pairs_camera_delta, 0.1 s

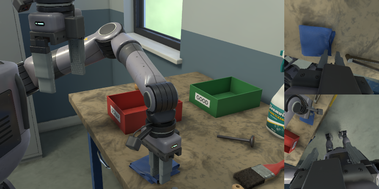R -151 -35 541, 0 92 39, -32 37 -87, 94. L 45 197 697, 2 92 40, 58 32 -75, 26. Camera 485, 0 -92 -39

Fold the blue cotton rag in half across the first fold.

R: position x=+0 y=+0 z=+0 | L: position x=-1 y=+7 z=+3 rotation rx=-0.1 ry=+0.0 rz=+0.1
